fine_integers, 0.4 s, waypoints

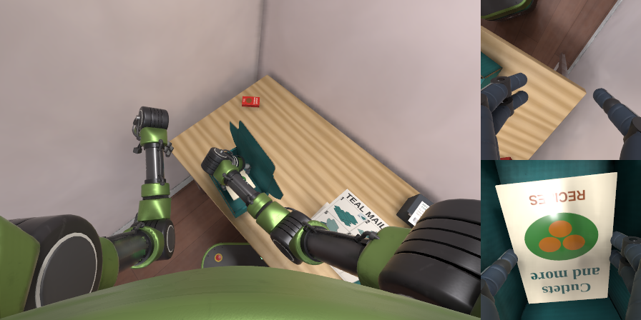R 442 20 850, -5 -3 -100, -53 85 1, 104, tips 0 -59 146, 12 63 147, -12 63 147. L 523 327 972, 0 -1 -100, 35 94 -1, 77, tips 0 47 146, 12 -47 147, -12 -46 147. Base. Head 0 64. Camera 96 1 1747, 44 0 -90, 0 -100 0
44158,1957,84982,8477,-29640,146,10446,0,-5877,14550,1152,6273,14666,-1151,6284,14660,52265,32739,97237,5607,30883,-91,7699,0,4747,14582,1151,-4689,14689,-1152,-4637,14680,0,0,0,-10,11171

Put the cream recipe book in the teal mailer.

44092,1950,80042,8479,-29723,124,8953,0,-4178,14659,1151,4785,14866,-1152,4898,14850,52236,32743,97245,5608,30887,-79,7717,0,4771,14581,1151,-4724,14689,-1151,-4672,14680,-2,-8,-2,-11,11170
